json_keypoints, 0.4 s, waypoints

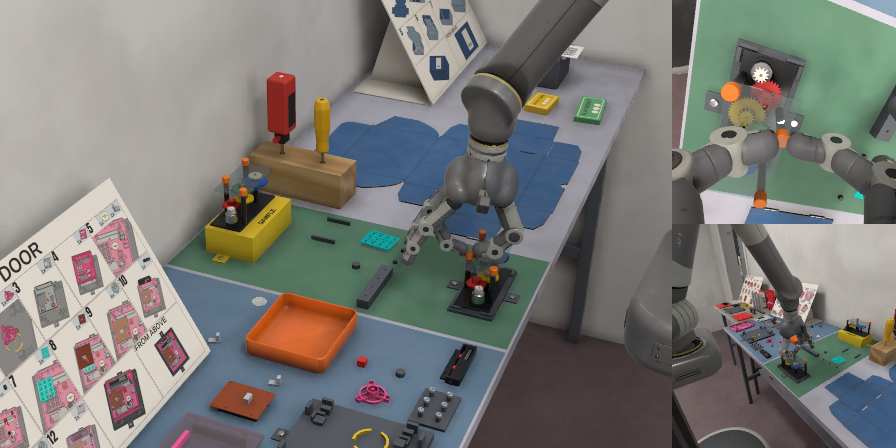R 457 -69 78, 6 5 -100, 94 32 7, 5, tips 0 -16 158, 30 94 176, 0 12 160, -30 95 177. Base. Camera -36 1360 1002, 39 -77 -50, -89 -46 1
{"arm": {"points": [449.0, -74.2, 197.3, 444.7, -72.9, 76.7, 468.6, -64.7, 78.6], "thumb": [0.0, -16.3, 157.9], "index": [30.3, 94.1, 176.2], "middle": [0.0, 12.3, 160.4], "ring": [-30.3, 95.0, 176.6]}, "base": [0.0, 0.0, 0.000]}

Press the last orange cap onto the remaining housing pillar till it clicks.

{"arm": {"points": [449.1, -74.2, 194.9, 447.2, -72.0, 74.6, 466.1, -65.5, 76.0], "thumb": [0.0, -10.7, 154.8], "index": [30.3, 94.0, 176.2], "middle": [0.0, 5.2, 156.7], "ring": [-30.3, 94.9, 176.7]}, "base": [-0.2, -0.1, 0.000]}
